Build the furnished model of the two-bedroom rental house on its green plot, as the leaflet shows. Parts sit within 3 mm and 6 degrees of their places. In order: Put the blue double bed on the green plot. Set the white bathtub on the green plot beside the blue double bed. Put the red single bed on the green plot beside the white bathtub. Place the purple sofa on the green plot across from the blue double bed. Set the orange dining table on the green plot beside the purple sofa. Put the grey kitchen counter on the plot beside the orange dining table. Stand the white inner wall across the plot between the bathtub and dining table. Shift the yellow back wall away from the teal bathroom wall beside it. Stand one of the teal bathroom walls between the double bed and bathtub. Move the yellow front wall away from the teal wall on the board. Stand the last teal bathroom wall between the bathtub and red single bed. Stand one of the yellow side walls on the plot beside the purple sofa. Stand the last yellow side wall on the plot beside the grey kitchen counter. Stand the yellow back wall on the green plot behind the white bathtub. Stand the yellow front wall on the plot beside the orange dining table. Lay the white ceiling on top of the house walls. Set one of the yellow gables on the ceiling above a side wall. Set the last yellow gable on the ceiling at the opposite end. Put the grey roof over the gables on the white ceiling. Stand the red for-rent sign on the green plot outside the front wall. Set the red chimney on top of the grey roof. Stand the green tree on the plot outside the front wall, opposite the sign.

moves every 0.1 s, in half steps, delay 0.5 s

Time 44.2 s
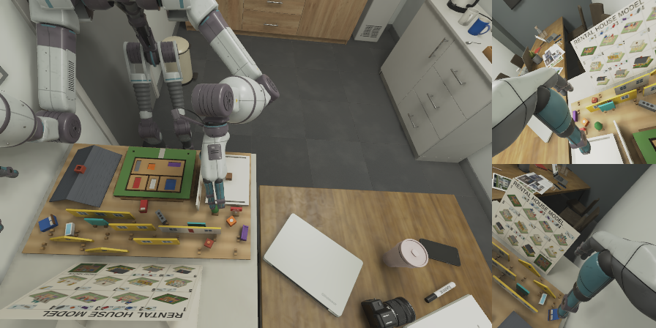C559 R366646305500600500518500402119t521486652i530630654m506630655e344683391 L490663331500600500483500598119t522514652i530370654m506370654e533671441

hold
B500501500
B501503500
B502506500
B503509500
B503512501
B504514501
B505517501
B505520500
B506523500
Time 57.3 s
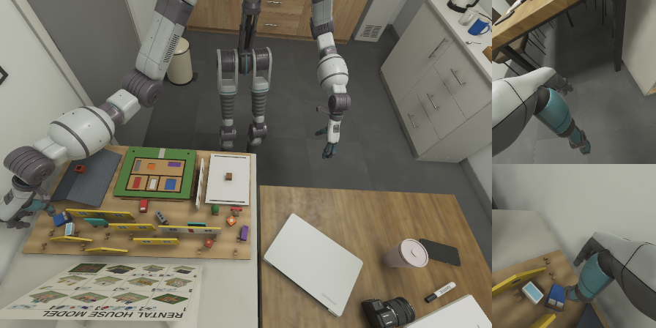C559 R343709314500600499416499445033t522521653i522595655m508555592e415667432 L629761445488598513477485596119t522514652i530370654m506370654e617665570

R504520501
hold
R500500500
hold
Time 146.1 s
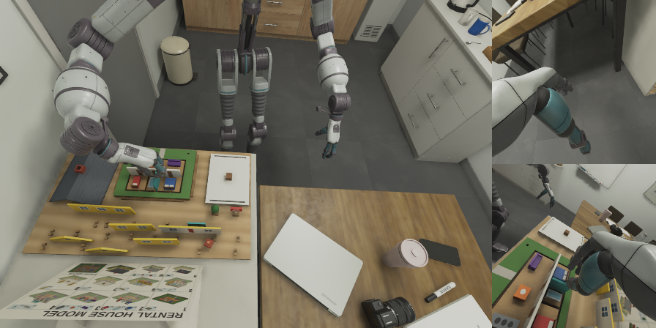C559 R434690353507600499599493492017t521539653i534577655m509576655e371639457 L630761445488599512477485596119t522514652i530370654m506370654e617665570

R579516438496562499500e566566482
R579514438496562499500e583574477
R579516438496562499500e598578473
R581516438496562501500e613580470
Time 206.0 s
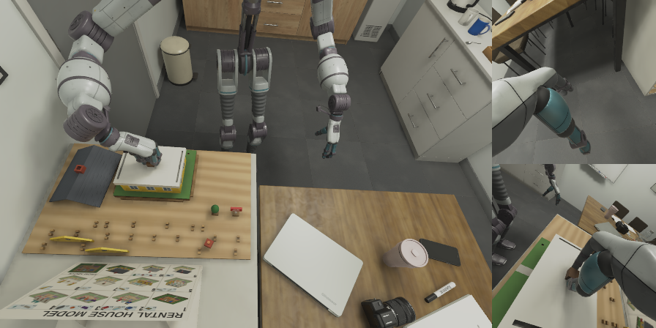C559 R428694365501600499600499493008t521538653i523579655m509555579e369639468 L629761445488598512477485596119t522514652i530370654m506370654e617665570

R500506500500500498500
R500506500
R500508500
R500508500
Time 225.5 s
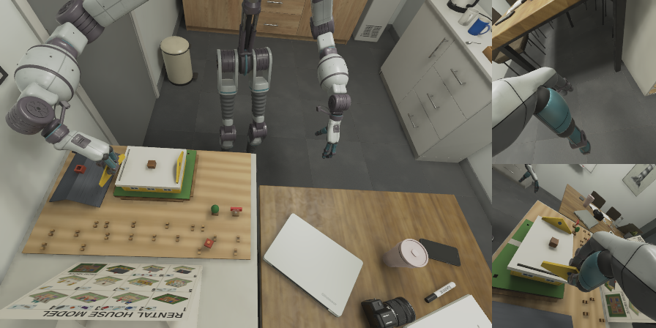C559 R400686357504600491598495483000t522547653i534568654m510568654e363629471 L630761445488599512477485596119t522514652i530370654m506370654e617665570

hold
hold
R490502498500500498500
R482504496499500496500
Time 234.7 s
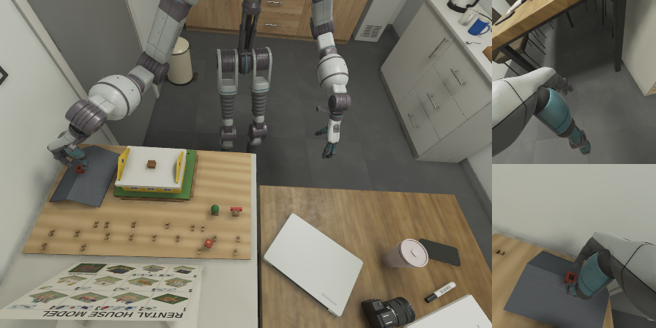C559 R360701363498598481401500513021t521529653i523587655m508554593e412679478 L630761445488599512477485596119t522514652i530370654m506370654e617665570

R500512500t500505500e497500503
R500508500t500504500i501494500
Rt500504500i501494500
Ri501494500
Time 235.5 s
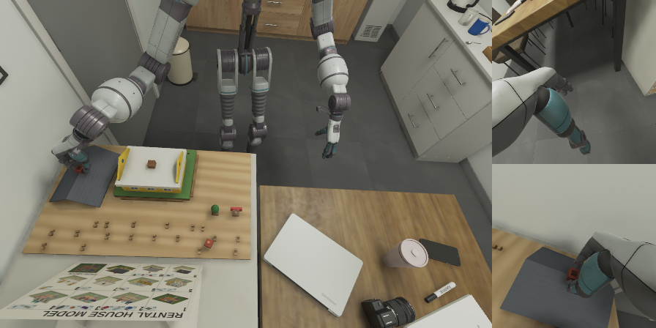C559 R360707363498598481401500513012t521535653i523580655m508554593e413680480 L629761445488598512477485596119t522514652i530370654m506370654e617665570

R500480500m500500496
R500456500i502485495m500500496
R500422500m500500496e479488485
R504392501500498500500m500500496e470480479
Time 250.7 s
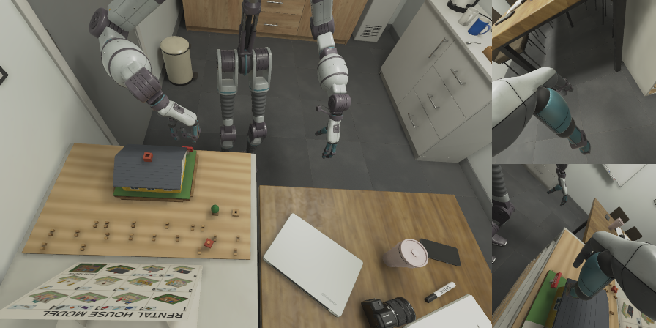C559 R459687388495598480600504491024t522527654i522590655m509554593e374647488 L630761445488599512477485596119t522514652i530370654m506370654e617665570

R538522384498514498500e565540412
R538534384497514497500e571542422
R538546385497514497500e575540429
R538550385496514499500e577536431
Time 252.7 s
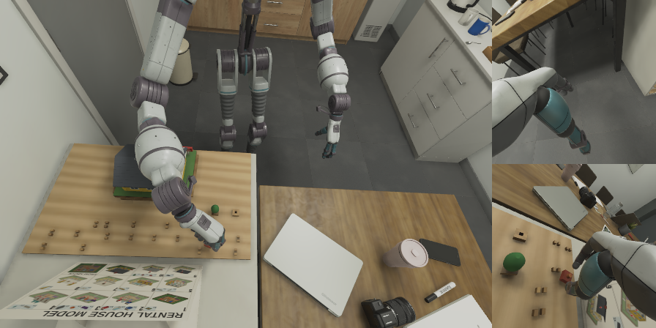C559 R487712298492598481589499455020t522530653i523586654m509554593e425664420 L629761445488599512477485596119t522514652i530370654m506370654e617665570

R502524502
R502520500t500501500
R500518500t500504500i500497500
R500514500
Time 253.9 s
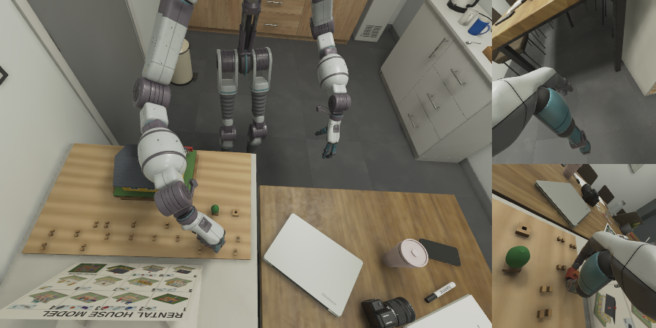C559 R487718298492598481589499455012t522536653i523583654m509554593e426666421 L630761445488599512477485596119t522514652i530370654m506370654e617665570

R497462503t501508498i501492498m500499496
R486440515498496500500m500500496
R470428534498494498500m500500496
R449432556498492498500i501493498m500500496
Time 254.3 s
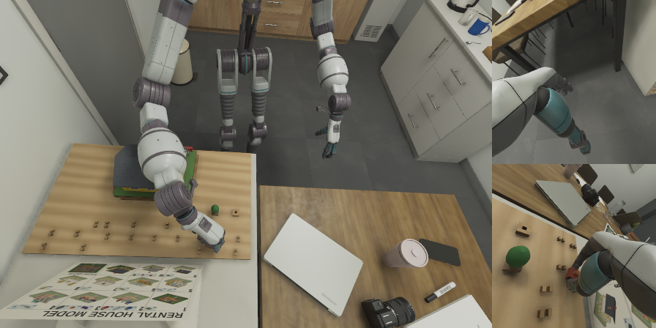C559 R487718298492598481589499455011t521537653i523582655m509554593e426666421 L630761445488599512477485596119t522514652i530370654m506370654e617665570

R432442575497488497500t501508498m500500496
R424452585495486497500m500500496e412488575
R421452587495484497500e411482577
R423452587497484497500m500500496e411472577
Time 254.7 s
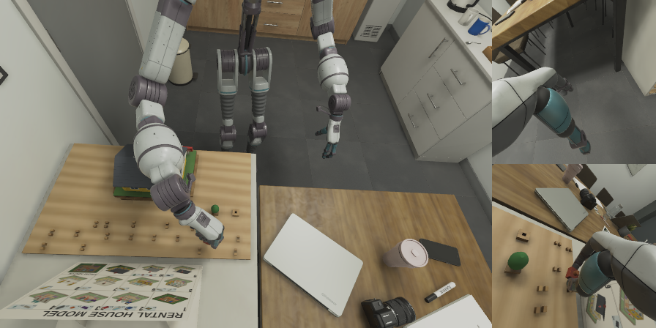C559 R486709300493598480590498457008t522538652i523580654m509554588e423664421 L630761445488598512477485596119t522514652i530370654m506370654e617665570

R421452587497486497500e413464579
R421452587497486497500e418458582
R421454587497484497500m500502498e422456583
R421454587497484497500e428454584
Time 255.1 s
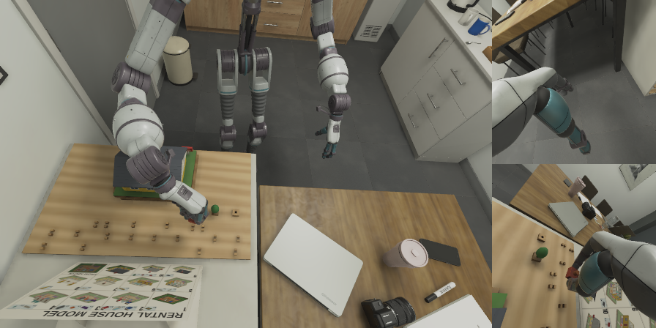C559 R472696316496597475593495465008t522538652i523580654m509554583e406662433 L629761445488599512477485596119t522514652i530370654m506370654e617665570

R421456587499486496500e438456587
R422452585497486495500e449460589
R424456585497486497500e462468590
R427474580498486498500e479484585
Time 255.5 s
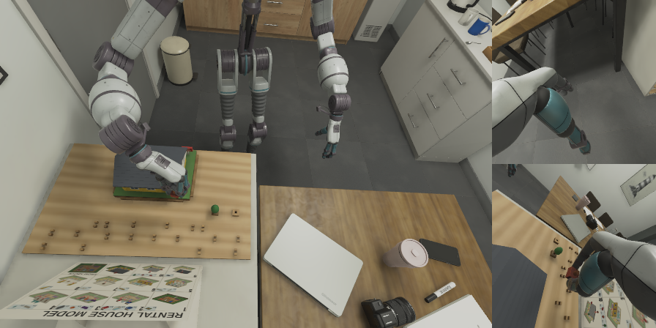C559 R453684336501595470597492477009t522538652i523580654m509555579e383653455 L630761445488599512477485596119t522514652i530370654m506370654e617665570

R435492570498488498500e491494576
R455510547498492498500
R476520525500494498500
R490516510
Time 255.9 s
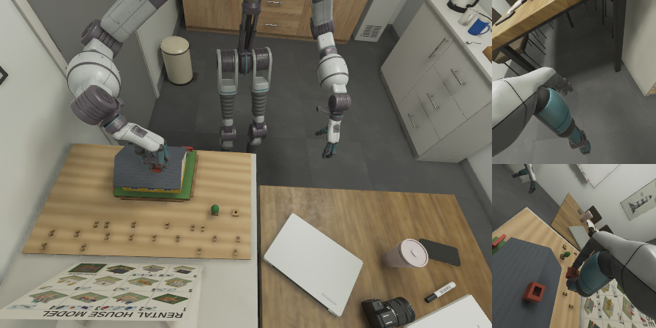C559 R439675352506594467598489486009t522539652i523580654m509556578e374646470 L630761445488598512477485596119t522514652i530370654m506370654e617665570

hold
hold
hold
R502502500500500502500
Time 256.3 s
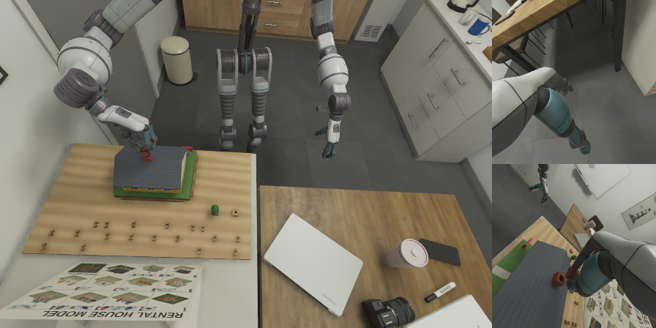C559 R428674365511593466599486494009t522538652i523580654m509556578e372645486 L629761445488599512477485596119t522514652i530370654m506370654e617665570

R502506498
R502510498
R502510498500502500500
R500506502
R497504503
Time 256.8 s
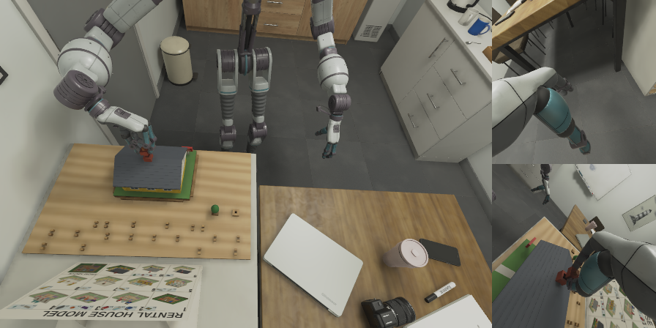C559 R427676366511594467599487495009t522538652i523580654m509556578e372645488 L630761445488599512477485596119t522514652i530370654m506370654e617665570

R497502505
R497502503502500502500
R502504498510500508500
R506506493517500514500
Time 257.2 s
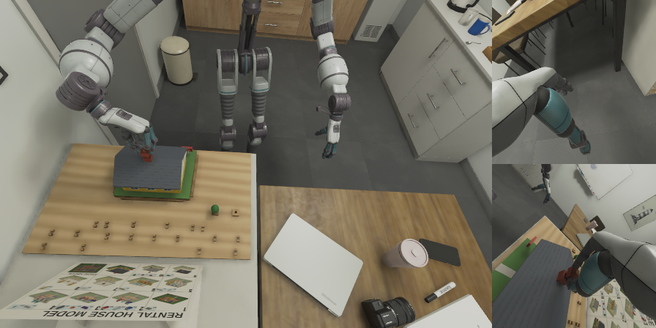C559 R428677366510594466599487494009t522539652i523580654m509556578e372646488 L630761445488598512477485596119t522514652i530370654m506370654e617665570

R504502493512500511500
hold
R500500502
hold
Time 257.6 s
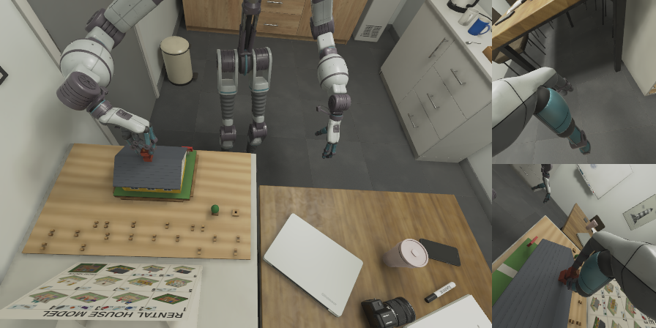C559 R427678366509594466599488494009t522539652i523580654m509556578e372646489 L630761445488599512477485596119t522514652i530370654m506370654e617665570

hold
R500504498502500502500
R502508498503500505500
R502508498503500507500
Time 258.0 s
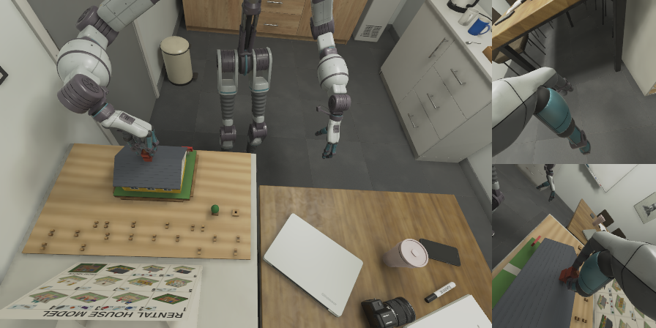C559 R428679366503597474600495493009t522539652i523580654m509556578e369641483 L630761445488598513477485596119t522514652i530370654m506370654e617665570

R500506498t501505499i501494499
R500502500502500502500t500502500i500498500
Rt500499500i500501500
hold
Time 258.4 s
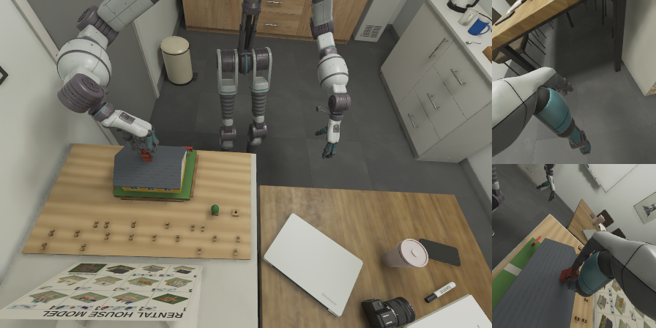C559 R428679366502597475600496493009t522539652i523580654m509556578e368640482 L630761445488599512477485596119t522514652i530370654m506370654e617665570

R500500500t500499500i500501500
Rt500499500
R500498500t500498500i500502500
R500496500
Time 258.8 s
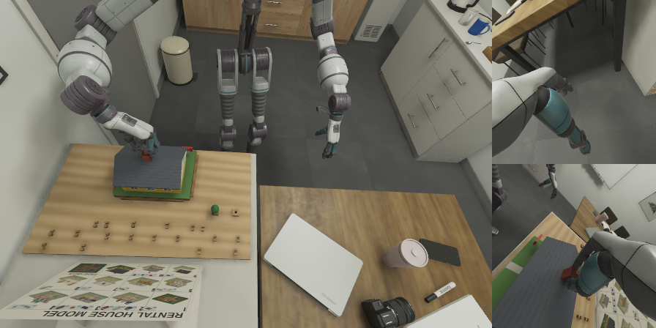C559 R428680366499597476600499493010t522538653i523581654m509556578e368639481 L630761445488598512477485596119t522514652i530370654m506370654e617665570

R500494500t500498500m500500501
R500482500t500496500m500499506
R500466500m500500507
R502436498t500497500i500501500m500500507
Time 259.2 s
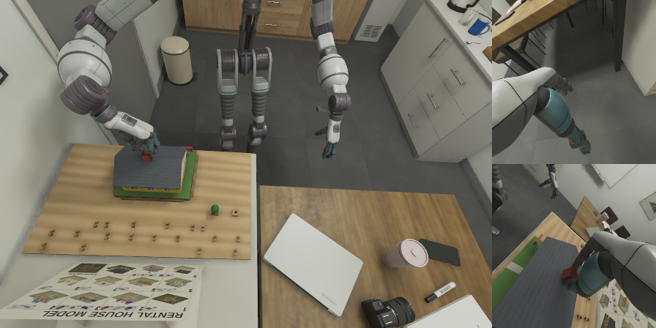C559 R428680366499597476600499493012t522537653i523583655m509556578e368639481 L630761445488599512477485596119t522514652i530370654m506370654e617665570

R509416496498500500500t500497500i499502500m500500504
R528432486496500501500i499502500m500500503
R549470472494500501500m500500503
R571514456492500500500i500501500
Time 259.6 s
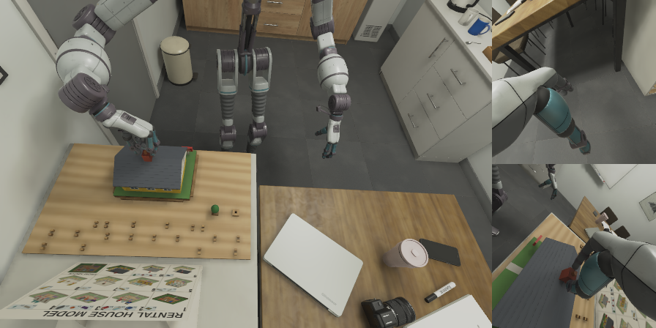C559 R428677366499597476600499493016t521533653i523584654m509555582e367639480 L630761445488599512477485596119t522514652i530370654m506370654e617665570

R587542450490498500500m500500503
R594556447488498499500
R596556446486500499500
R598558446486500499500m500499502e563568448
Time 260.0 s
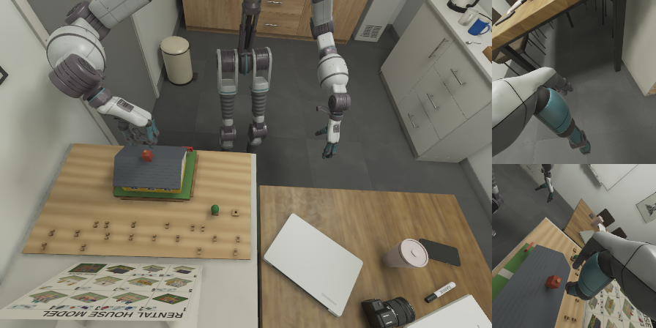C559 R432663364499596474600499493020t521530653i522586654m509556588e365634476 L630761445488599512477485596119t522514652i530370654m506370654e617665570

R600558446486498499500e572574451
R600558446486498499500
R598558446488500499500
R598558446488500499500
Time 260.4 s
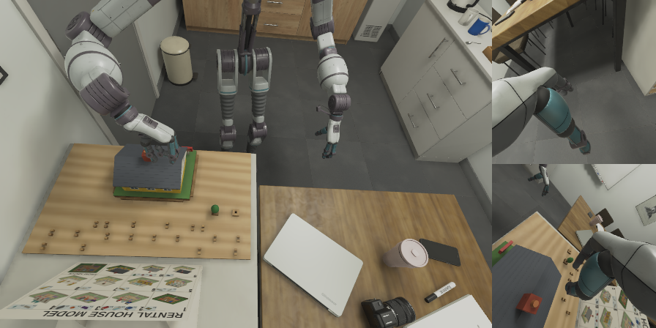C559 R450672353499595467600499494021t521530653i522587655m509555591e368637464 L630761445488599513477485596119t522514652i530370654m506370654e617665570

R593562449488498499500
R577570460488498497500
R556576471490500498500e560546497
R530570486e541534507
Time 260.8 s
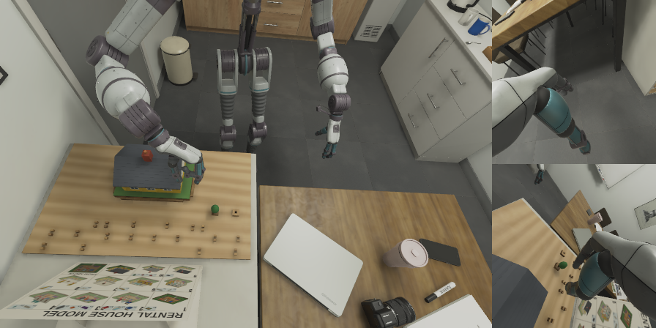C559 R471684341499591459600499494021t521530653i522587655m509554593e382651453 L630761445488598513477485596119t522514652i530370654m506370654e617665570

R511554496e520520511
R500528500e507508508
hold
hold
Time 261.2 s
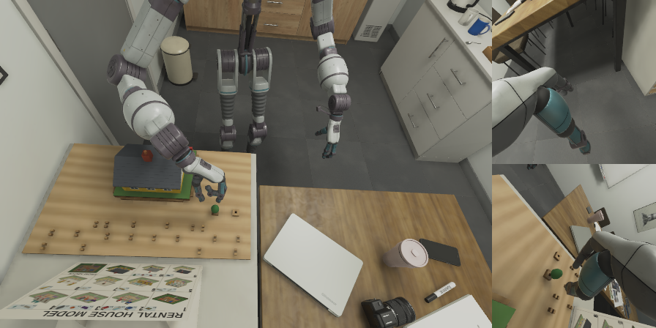C559 R488697331500588453600498495021t521530653i522587655m509554593e398662445 L630761445488598513477485596119t522514652i530370654m506370654e616665570

hold
R502512498
R503522497
R500528498
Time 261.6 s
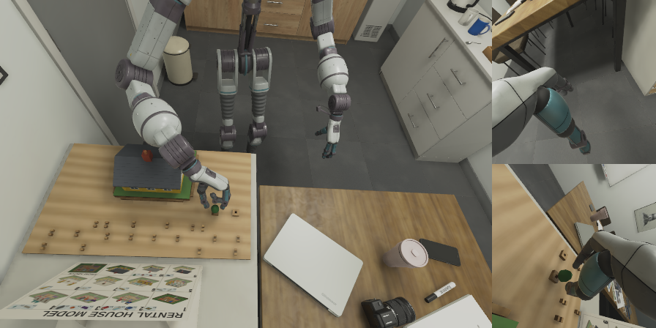C559 R490706329500588452600497495021t521530653i522587655m509554593e404667446 L629761445488599512477485596119t522514652i530370654m506370654e617665570

R500528500i500499500
R500524500t500503500i500496500
R500516500
Rt500503500i500496500
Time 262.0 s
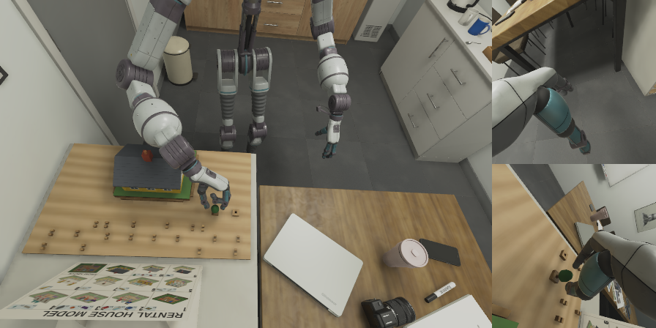C559 R491708329500588452600497495021t521530653i522587655m509554593e404667447 L630761445488599512477485596119t522514652i530370654m506370654e617665570

R500502500t500503500i500496500
Ri501496500
Rt500503500i501496500
Rt500501500i500498500
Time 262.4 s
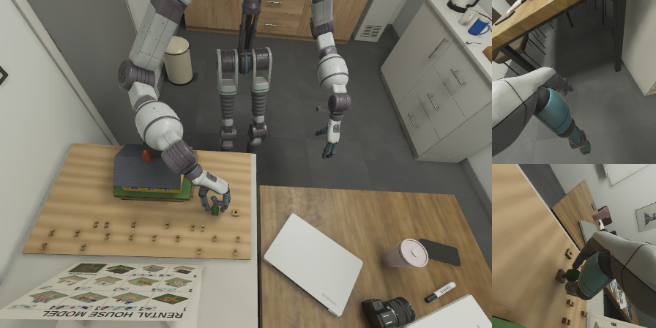C559 R491714329500588452600497495017t521532653i523584655m509554593e405669447 L630761445488598512477485596119t522514652i530370654m506370654e617665570

Rt500504499i500495499m500500498
R500496500t501508498i501492497m500499496
R498478500
R496454501t501509498i501492498m500500496
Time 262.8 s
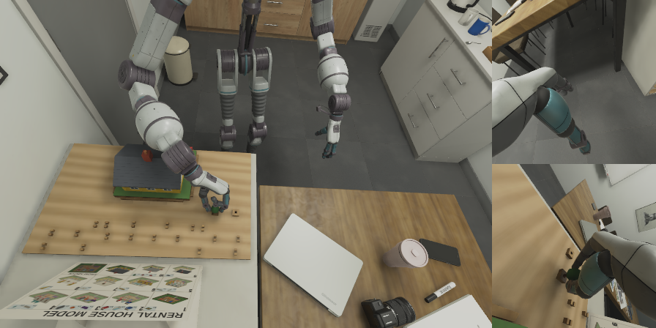C559 R491714329500587452600497495014t521533653i523581655m509554593e405669447 L630761445488599512477485596119t522514652i530370654m506370654e617665570

R480428514498500502500m500500496e470480504
R460414530m500500496e451470518
R436416549498500500500m500500496e427456541
R416426563496500499500e410446562
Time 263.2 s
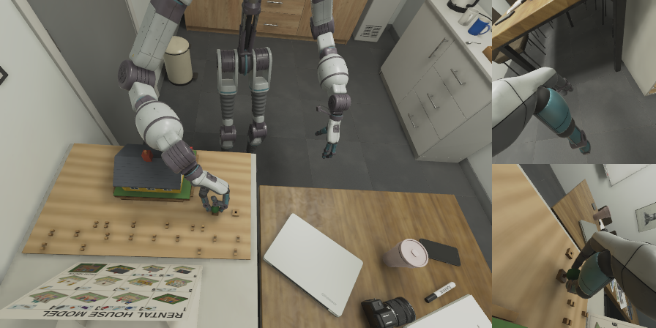C559 R491713329500588452600497495012t521534653i523580654m509554590e405669447 L630761445488598512477485596119t522514652i530370654m506370654e617665570

R404432571496500501500m500500496e403436575
R402434572496498501500e404428581
R407432569494498501500m500501497e423436587
R409438570e461472602
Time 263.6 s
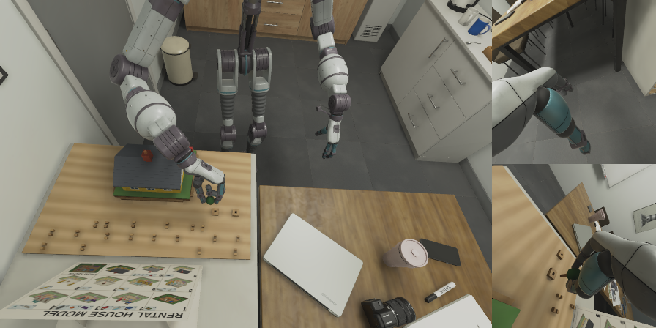C559 R485697333499587450600498495012t521535653i523580654m509554585e399665449 L630761445488598512477485596119t522514652i530370654m506370654e617665570

R404442571496500501500e483492611
R400444572496502501500e485486615
R399452576496502501500e485476615
R397454575494500501500e494476618
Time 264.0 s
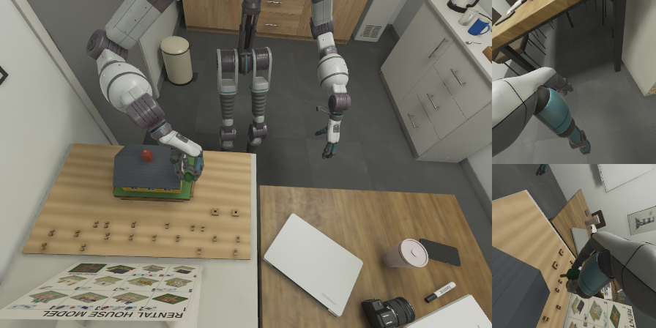C559 R463680350499584446600498496012t521535653i523580654m509554580e376648468 L629761445488598512477485596119t522514652i530370654m506370654e617665570

R395480577496500501500e514492622
R393504577496500501500
R392526578495500503500
R392536578495502503500
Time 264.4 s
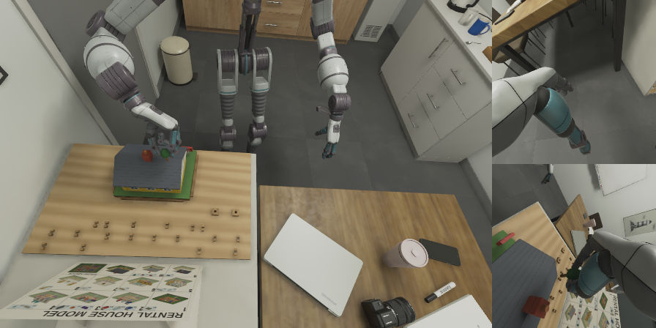C559 R442668365499582442600498495012t521535653i523580654m509555579e372645493 L630761445488599512477485596119t522514652i530370654m506370654e617665570

R395546575496502501500
R403554568496500501500
R428578549496500501500
R457602529
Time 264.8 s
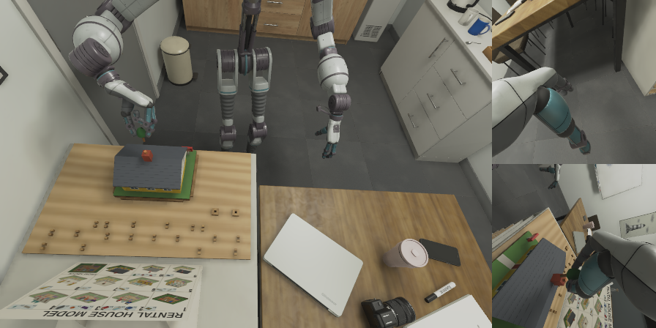C559 R420667381499579439600498496012t521535653i523580654m509555579e377645519 L630761445488598512477485596119t522514652i530370654m506370654e617665570

R482622515
R495626505
R500602502
R500570502
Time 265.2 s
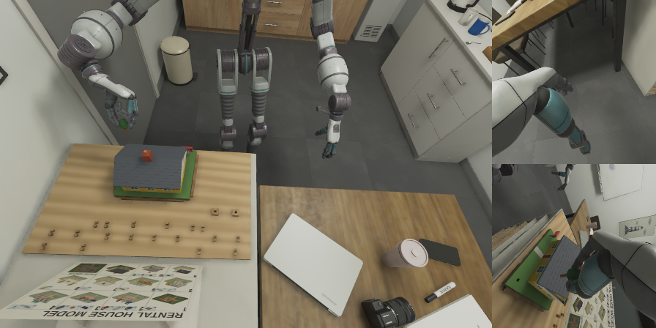C559 R402675394499577436600499496012t521535653i523580654m509555579e385645533 L630761445488599512477485596119t522514652i530370654m506370654e617665570

R500534500
R500512500
hold
hold
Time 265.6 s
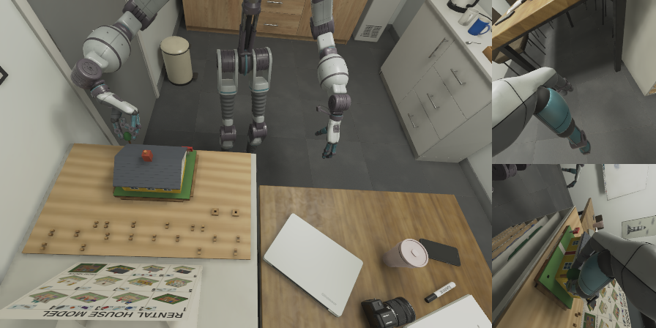C559 R398703397498577436600499496012t521535653i523580654m509555579e395653537 L630761445488598513477485596119t522514652i530370654m506370654e617665570

R501502494
R500506490
R500506490500500502500
R501504494
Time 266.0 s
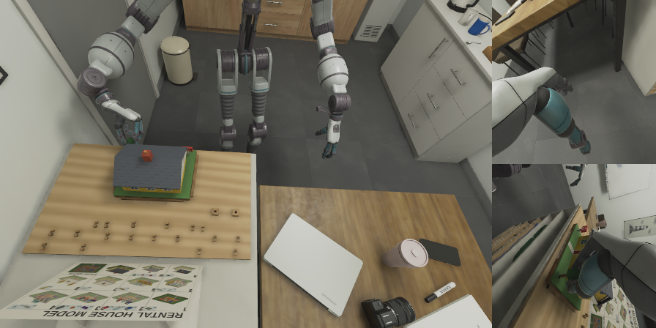C559 R398707397498577436600499496012t521535653i523580654m509555579e396654536 L630761445488599512477485596119t522514652i530370654m506370654e617665570

R502504498
R502506500
R500504500
R498502502
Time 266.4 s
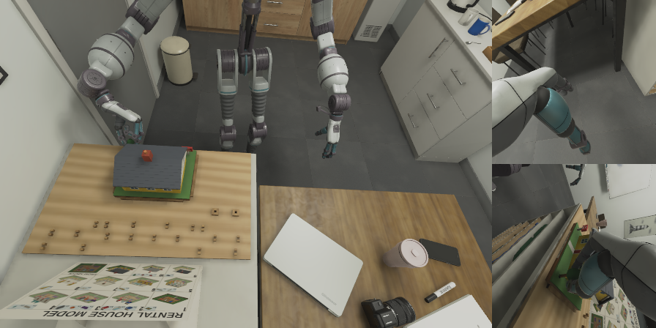C559 R398708395498577436600500496012t521535653i523580654m509555579e395655535 L630761445488598512477485596119t522514652i530370654m506370654e617665570

hold
R502502502
R502502502502500498500
R500502500506500499500
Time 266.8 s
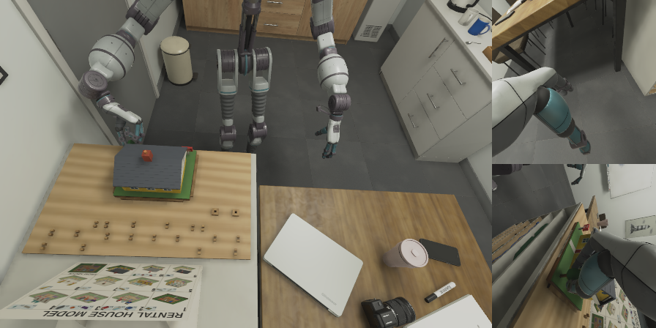C559 R398709395497577436600500496012t521535653i523580654m509555579e396655535 L630761445488598512477485596119t522514652i530370654m506370654e617665570

R497502493514500501500
R497502487520500500500
R498502489516502500500
hold
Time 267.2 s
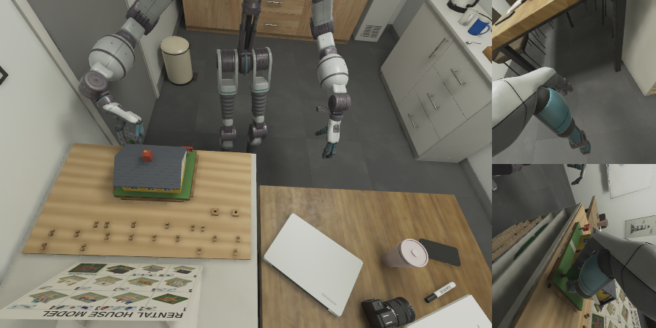C559 R398710396498577436600500496012t521535653i523580654m509555579e396655535 L630761445488598512477485596119t522514652i530370654m506370654e617665570

hold
hold
hold
R498502498504498501500
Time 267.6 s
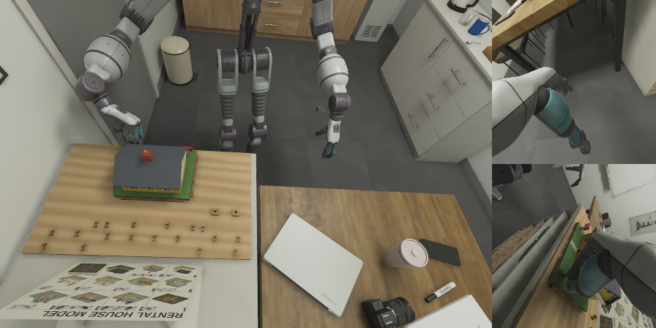C559 R398710394497583444600500496012t521535653i523580654m509555579e391653531 L630761445488599512477485596119t522514652i530370654m506370654e617665570

R499504494510498500500
R499504494512500501500
R499504494508500500500t501506499i501494499m500501499
R500502498504500499500t500502500i500498500m500500499
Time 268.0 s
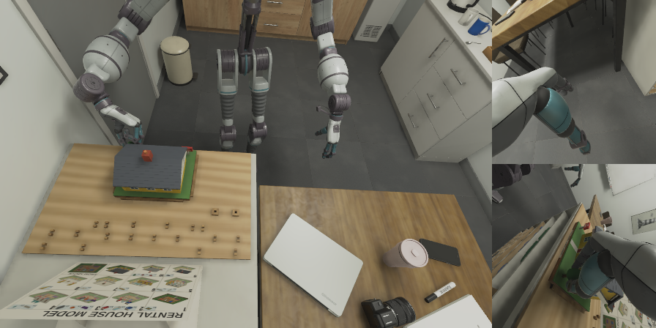C559 R398710394497584446600500495012t521535653i523580654m509555579e390652530 L630761445488599512477485596119t522514652i530370654m506370654e617665570

R500498500t500499500i500500499m500499500
Ri500500499m500499501
Rt500499500i500501500
Rt500499500
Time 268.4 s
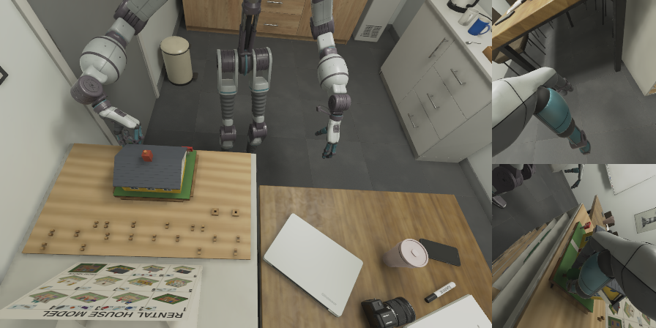C559 R398711393498587451600500496012t522535653i523580655m509555579e386651525 L630761445488598512477485596119t522514652i530370654m506370654e617665570

Rt500497500i499503500
R500498500t500497500
R500494502i499504500m500500504
R500484510t500498500m500500507
